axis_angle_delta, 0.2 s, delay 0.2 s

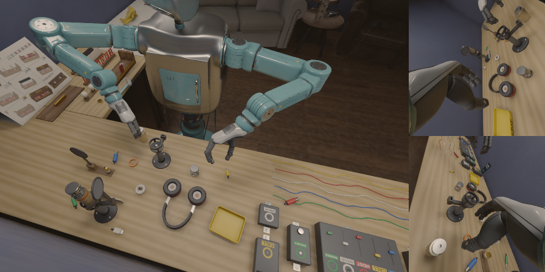R 406 -123 172, 0 0 -100, 64 77 0, 70, tips 15 4 124, 21 90 125, 4 90 126. L 487 268 231, 39 2 -92, -44 88 -17, 42, tips 15 -18 125, 21 -75 126, 4 -76 125. Base. Camera 834 302 823, -58 -15 -80, -26 97 0

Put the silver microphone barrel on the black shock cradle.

right position: -5.1 -2.0 -3.1; rotation: 0.01 0.00 1.00 13.3; gripper: 7.1; thumb: -0.1 -0.1 0.0; index: 0.0 0.0 0.0; middle: 0.0 0.0 0.0
left position: 0.0 0.0 0.0; rotation: 0.91 0.06 0.41 0.1; thumb: 0.0 0.0 0.0; index: 0.0 0.0 0.0; middle: 0.0 0.0 0.0
base: 0.0 0.0 0.0
